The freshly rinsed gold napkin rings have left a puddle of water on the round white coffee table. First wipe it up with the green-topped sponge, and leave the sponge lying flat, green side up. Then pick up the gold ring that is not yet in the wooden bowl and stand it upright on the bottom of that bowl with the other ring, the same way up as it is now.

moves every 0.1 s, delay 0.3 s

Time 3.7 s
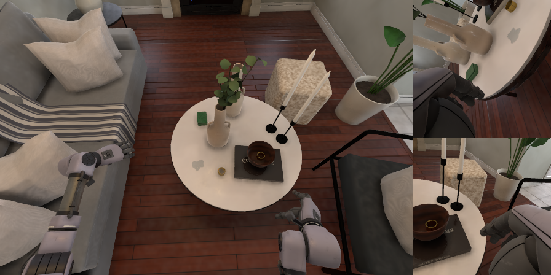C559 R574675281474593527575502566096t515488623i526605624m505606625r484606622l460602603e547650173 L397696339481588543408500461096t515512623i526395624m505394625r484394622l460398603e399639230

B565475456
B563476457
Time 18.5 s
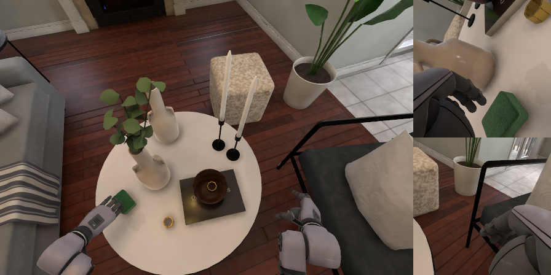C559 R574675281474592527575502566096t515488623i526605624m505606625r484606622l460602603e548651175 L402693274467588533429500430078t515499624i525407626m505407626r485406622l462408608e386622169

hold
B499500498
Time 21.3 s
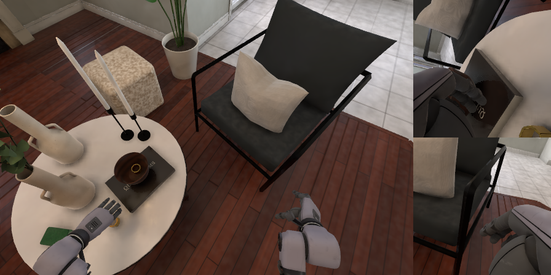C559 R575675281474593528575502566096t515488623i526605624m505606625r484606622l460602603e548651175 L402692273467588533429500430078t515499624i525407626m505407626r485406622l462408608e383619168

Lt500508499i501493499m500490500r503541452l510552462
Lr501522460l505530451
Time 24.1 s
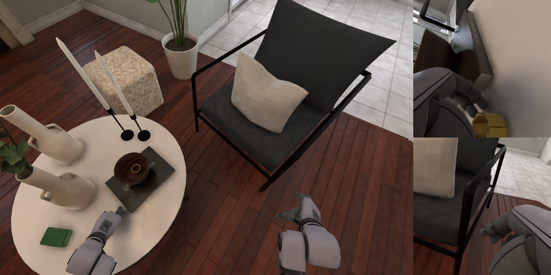C559 R574675281474593528575502566096t515488623i526605624m505606625r484606622l460602603e548651175 L399714272458588522452500412063t515494625i524415625m505417625r489460566l473462560e409637168

Lt500497500i500505500m500505500
Lt500496500i500505500m500505500
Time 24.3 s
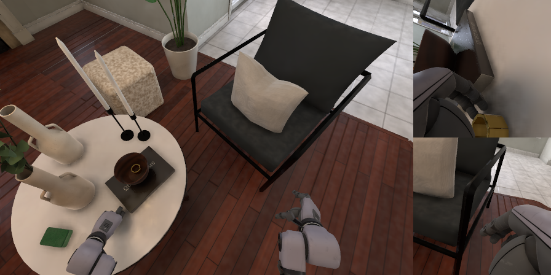C559 R575675281474593528575501566096t515488623i526605624m505606625r484606622l460602603e548651175 L399714272458588522452500412060t515493625i524417625m505419626r489460566l473462560e409637168

Lt500496500i500505500m500505500
Lt500496500i500505500m500505500
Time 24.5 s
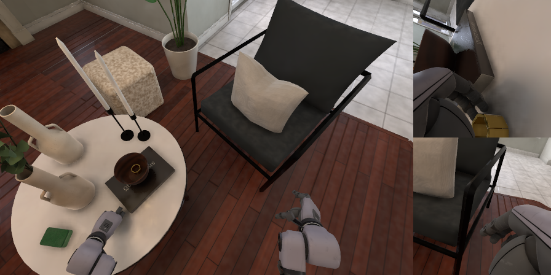C559 R574675281474592528575502566096t515488623i526605624m505606625r484606622l460602603e548651175 L399714272458588522452500412055t515491625i524420625m505423626r489460566l473462560e409637168

Lt500495500i500505500m500505500
Lt500495500i499505500m500505500
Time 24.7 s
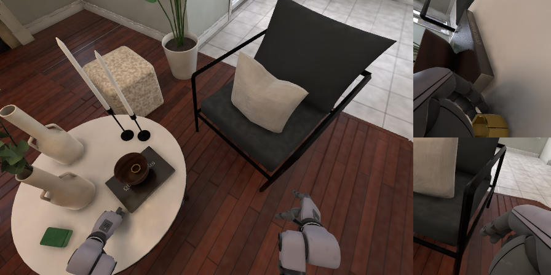C559 R575675281474592528575502566096t515488623i526605624m505606625r484606622l460602603e548651175 L399714272458588522452500412050t515489625i523422626m505426626r489460566l473462560e409637168

Lt500495500i499506500m500506500
Lt499500500i499506500m500500499
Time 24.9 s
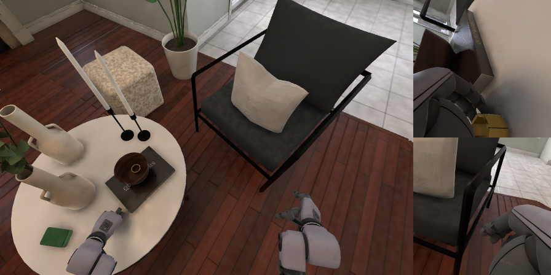C559 R575675281474592528575502566096t515488623i526605624m505606625r484606622l460602603e548651175 L399714272458588522452500412044t515486625i523425626m505430626r489460566l473462560e409637168

Li499506500
Lt500487498i500505499m500506498r500500499l500500499
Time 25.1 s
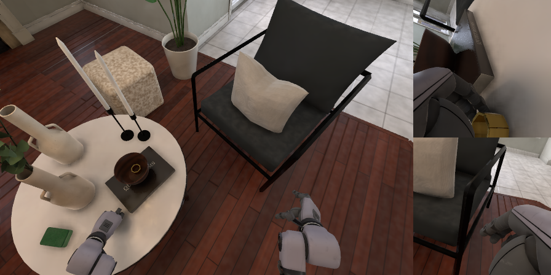C559 R575675281474592528575502566096t515488623i526605624m505606625r484606622l460602603e548651175 L399714272458588522452500412039t515483625i523427626m505432626r489460566l473462560e409637168

L500493499t503469492i499512496m500514495r500500497l500500498
L500481499t505456484i499519493m500520492l500500497
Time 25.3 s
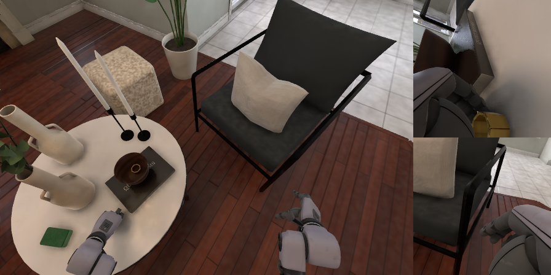C559 R575675281474592528575502566096t515488623i526605624m505606625r484606622l460602603e548651175 L399714272458588522452500412038t515484625i523430626m505433625r489460566l473462560e409637168

L500467502500498500500t504466489i499517495m500515494r500500497
L500458505500496500500t503470491i499516496m500514495r500500497l500500498
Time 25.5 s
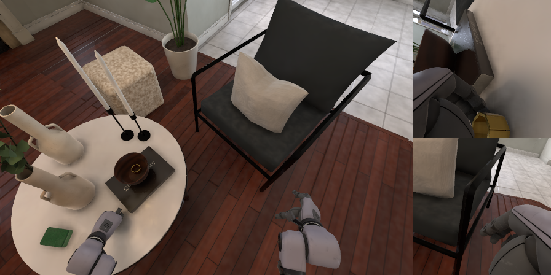C559 R575675281474592528575502566096t515488623i526605624m505606625r484606622l460602603e548651175 L399714272458588522453500412036t514482625i523430626m505434625r489460566l473462559e409637168

L503456510500492500500l500500498
L505459515500486500500i499517495m500514494r500500497l500500498
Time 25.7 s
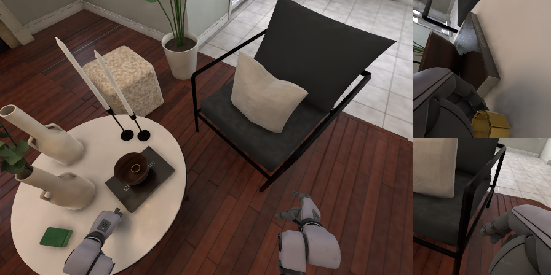C559 R575675281474593528575502566096t515488623i526605624m505606625r484606622l460602603e548651175 L399709272458588522453500412033t515480624i523430625m505435625r489460563l473462557e407636167

L507466519500482500500t504466489i498519494m500516493l500500498
L508474521500481500500t505462486i498521493m500518491r500499497l500499498
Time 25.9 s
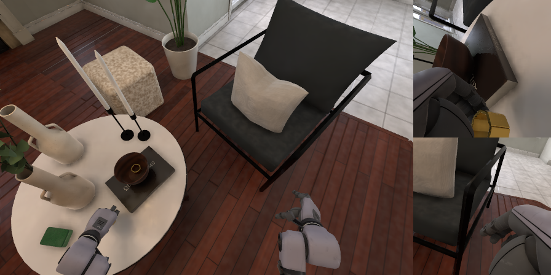C559 R574675281474592528575502566096t515488623i526605624m505606625r484606622l460602603e548651175 L399699273458588520456500410033t515480624i523429626m505435625r489460561l473462556e403633166

L507482521500480500500t505458483i498523492m500520490l500499498
L506487521500480501500r500499498l500499498
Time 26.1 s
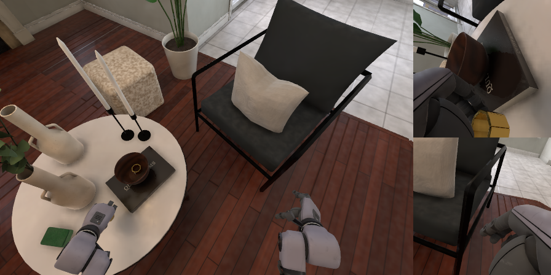C559 R574675281474592528575502566096t515488623i526605624m505606625r484606622l460602603e548651175 L400691276456588516466500406033t515480624i523429626m505435625r489460560l473462555e403634167

L506491521500480501500r500499498l500499498
L506493521500481501500
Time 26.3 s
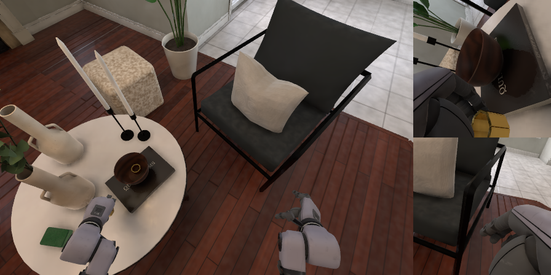C559 R575675281474593528575501566096t515488623i526605624m505606625r484606622l460602603e548651175 L401687280454588509479500402033t515480624i523430625m505435625r488459558l473462554e409639171

L506495521500480500500
L506496521500480500500t505462486i498521493m500518492r500499499l500499499
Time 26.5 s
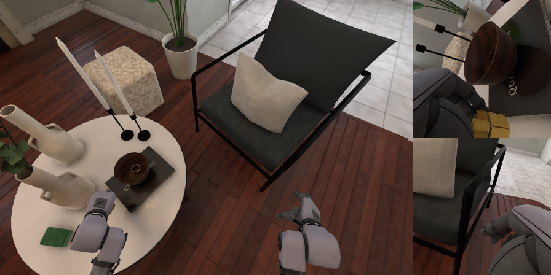C559 R574675281474593528575501566096t515488623i526605624m505606625r484606622l460602603e548651175 L402684284453588503494500400032t515479624i523430625m505435625r488459557l473461552e419646177

L505497521500480500500t505461485i498522493m500519491
L505498521500481501500t504468490i499518495m500515494
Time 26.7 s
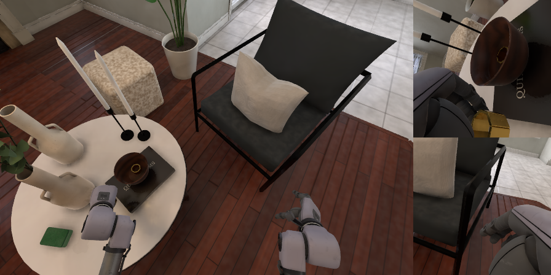C559 R575675281474593528575501566096t515488623i526605624m505606625r484606622l460602603e547651175 L404683288453588496508500400032t515479624i523430625m505435625r488458556l472461551e427650185

L505499521500481501500t504470491i499517495m500514494
L505500520500481501500
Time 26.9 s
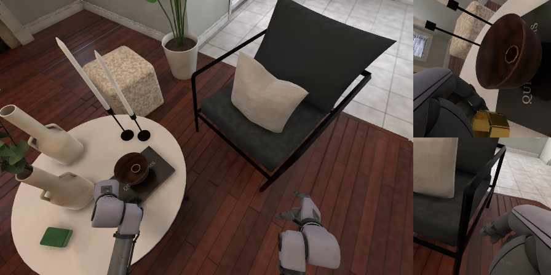C559 R575675281474593528575501566096t515488623i526605624m505606625r484606622l460602603e548651175 L405682292454588489523500403032t515479624i523430625m505435625r488458556l472460551e434653193

L505500520500481500500t504470491
L504500520500481500500t504468490m500515494
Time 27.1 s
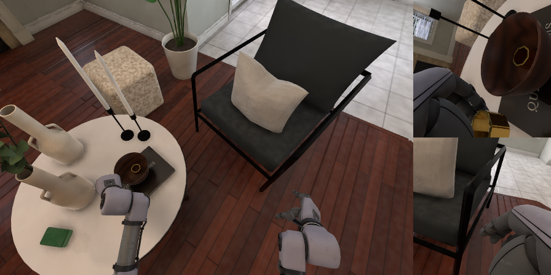C559 R575675281474593528575501566096t515488623i526605624m505606625r484606622l460602603e548651175 L406682296456588483536500407033t515480624i523429625m505435625r488457555l472460551e439654201

L504500521500480500500t503470491m500514494
L505499520500481500500t503468490i499518495m500515494
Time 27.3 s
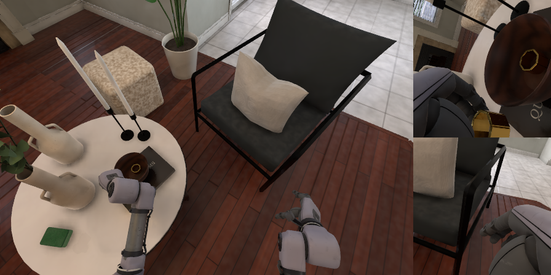C559 R575675281474593528575501566096t515488623i526605624m505606625r484606622l460602603e548651175 L407682300458588477548500413033t515480624i523429625m505435625r488457555l472460551e443654209

L505499520500481500500t504464487i498520494m500517492
L505500520500481500500t504460485i498522493m500519491
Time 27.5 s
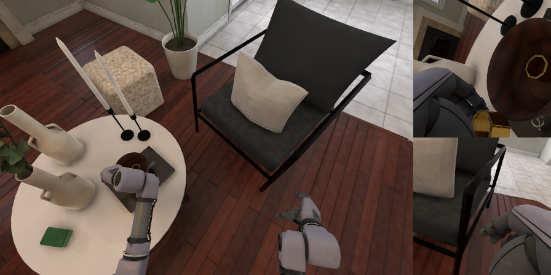C559 R575675281474593528575501566096t515488623i526605624m505606625r484606622l460602603e548651175 L408682304462588471560500420033t516480624i523429625m505435625r488457555l472460551e445654217

L504500520500480500500t505458483i498523492m500520490
L504500520500480500500
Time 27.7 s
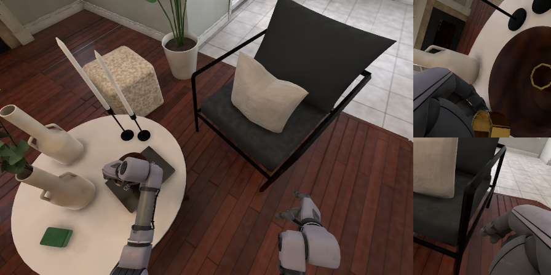C559 R575675281474592528575501566096t515488623i526605624m505606625r484606622l460602603e548651175 L410682308467588467571500429033t516480624i523429625m505435625r488457555l472460551e447652225

L504500519500482500500
L504500518500483500500
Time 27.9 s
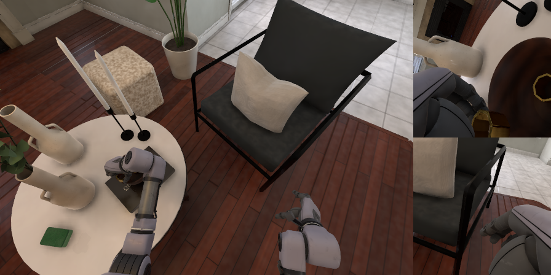C559 R575675281474593528575501566096t515488623i526605624m505606625r484606622l460602603e548651175 L411682312472588462580500440032t516480624i523429625m505435625r488457555l472460551e448650233

L502499512500489500500
L501499505500495500500
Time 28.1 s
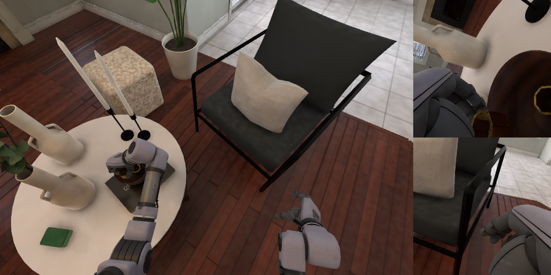C559 R575675281474592528575501566096t515488623i526605624m505606625r484606622l460602603e548651175 L412682316477588458588500452032t516479624i523429625m505436625r488457555l472460551e448647242

Lt504462486i498521493m500518491
L500501499t503470491i499517495m500514494
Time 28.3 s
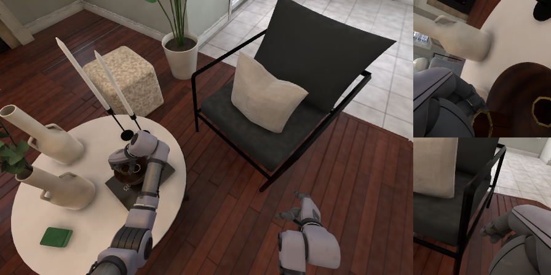C559 R575675281474592528575501566096t515488623i526605624m505606625r484606622l460602603e548651175 L413682320482588456593500463032t516479624i523429625m505436625r488457555l472460551e448643249

hold
L498506497500499500500t503470491
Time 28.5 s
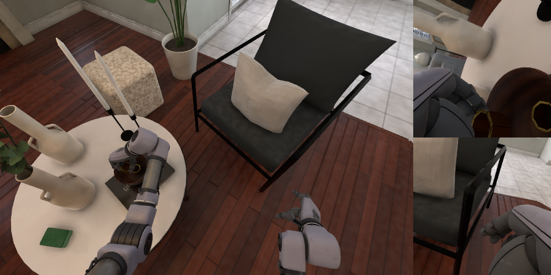C559 R575675281474592528575501566096t515488623i526605624m505606625r484606622l460602603e548651174 L413682320483588456594500465032t516479624i523429625m505436625r488457555l472460551e448642252

L496514492500498500500
L495523489499496500500
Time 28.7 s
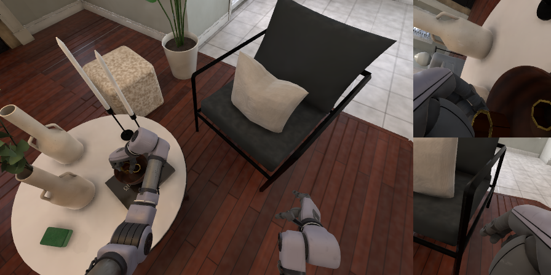C559 R575675281474593528575502566096t515488623i526605624m505606625r484606622l460602603e548651175 L413682320483588456594500465033t516480624i523429625m505436625r488457555l472460551e448642252

L496527491499495500500
L499526497500495500500
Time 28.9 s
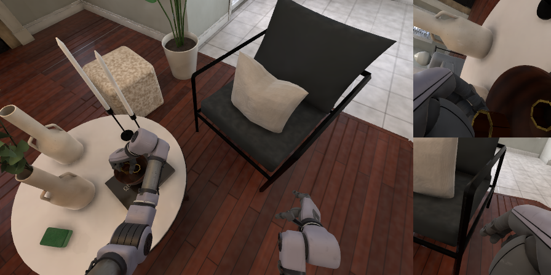C559 R575675281474592528575501566096t515488623i526605624m505606625r484606622l460602603e548651174 L413684319484588455594500466033t516480624i523429625m505436625r488457555l472460551e448642251

L500522501500496500500t503468490m500515494
L500518501499497500500t504464487i498520494m500517492
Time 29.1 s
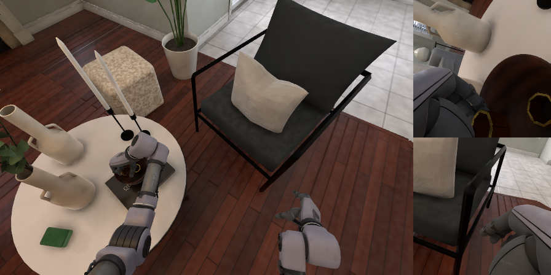C559 R575675281474593527575502566096t515488623i526605624m505606625r484606622l460602603e548651175 L412689317485588454595500469033t516480624i523430625m505436625r488457555l472460551e447643250

L500515501t503468490i499517495m500515493
L501512502t503470491m500514494
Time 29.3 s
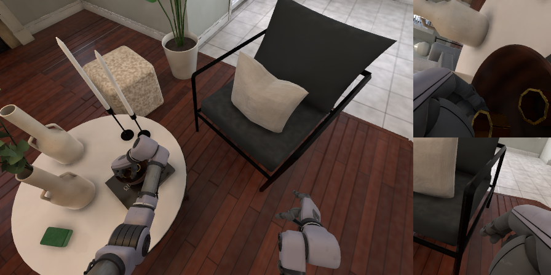C559 R575675281474593528575502566096t515488623i526605624m505606625r484606622l460602603e548651175 L411694317487588454596500472033t516480624i523430625m505436625r488457555l472460551e447643251

L502510504501500500500
L503508506
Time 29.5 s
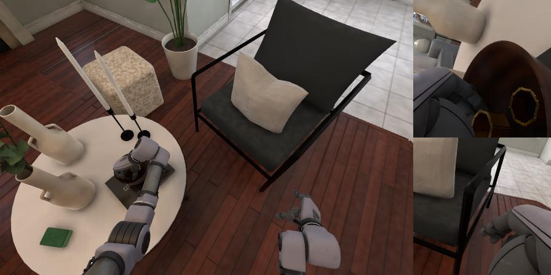C559 R575675281474592528575501566096t515488623i526605624m505606625r484606622l460602603e548651175 L411697317487587453596500474033t516480624i523430625m505436625r488457555l472460551e447642252

L502507505
L501506505
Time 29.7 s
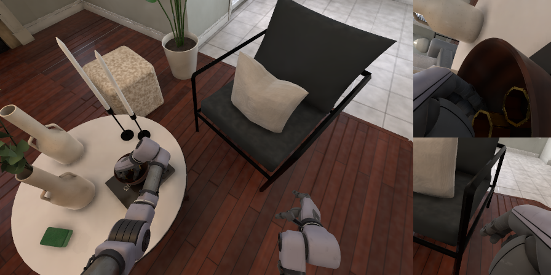C559 R574675281474593528575502566096t515488623i526605624m505606625r484606622l460602603e548651175 L412700317488587453597500474033t516480624i523429625m505436625r488457555l472460551e447641254

L501506503501500500500
L501505502
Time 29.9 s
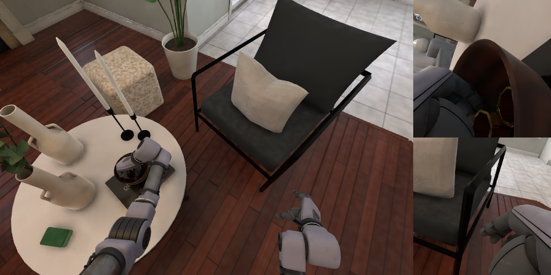C559 R575675281474593528575502566096t515488623i526605624m505606625r484606622l460602603e548651175 L412702318488587453597500474033t516480624i523430625m505436625r488457555l472460551e447640255

L501504502
L501503501
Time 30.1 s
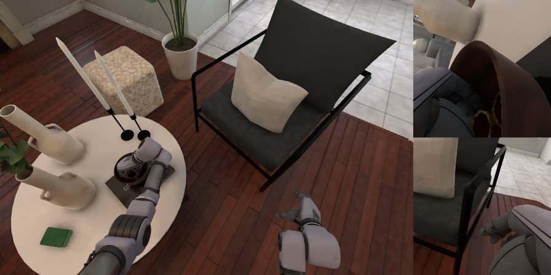C559 R574675281474592528575502566096t515488623i526605624m505606625r484606622l460602603e548651175 L412703319488587453597500474033t516480624i523430625m505436625r488457555l472460551e447639256

Lt503468490m500515493
Lt504464487i498519494m500517492
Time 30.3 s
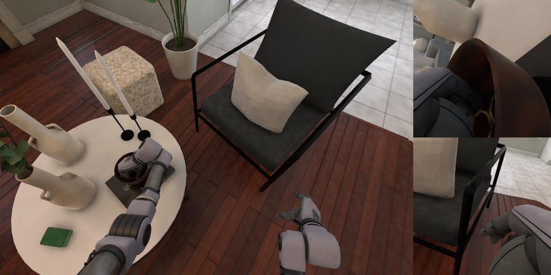C559 R574675281474593528575502566096t515488623i526605624m505606625r484606622l460602603e548651175 L413704319487588454597500474033t516480624i523430625m505436625r488457555l472460551e448639257

L501502500t505460485i498521494m500519491
Lt505458483i498522493m500520490
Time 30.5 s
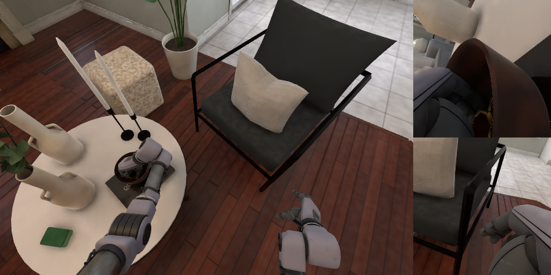C559 R574675281474592528575502566096t515488623i526605624m505606625r484606622l460602603e548651175 L413704320487588454597500474033t515480624i523430625m505436625r488457555l472460551e448638257

hold
Lt505460485i498521493m500519491
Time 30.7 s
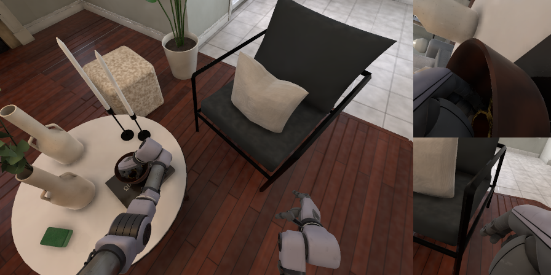C559 R574675281474592528575502566096t515488623i526605624m505606625r484606622l460602603e548651175 L413704320487588454597500474033t515480624i523430625m505436624r488457555l472460551e448638257

Lt502480495i499510497m500509496
Lt500501500i500501500m500501500
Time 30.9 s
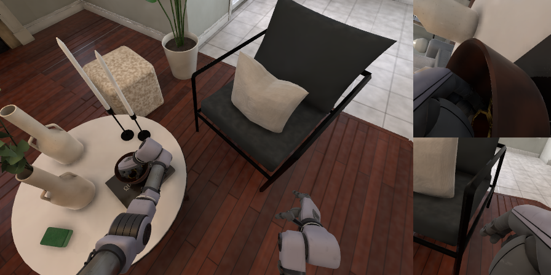C559 R574675281474593528575502566096t515488623i526605624m505606625r484606622l460602603e548651175 L413704320487588454597500474032t515480624i523430625m505436624r488457555l472460551e448638257

Li500499500m500499500
L501502500
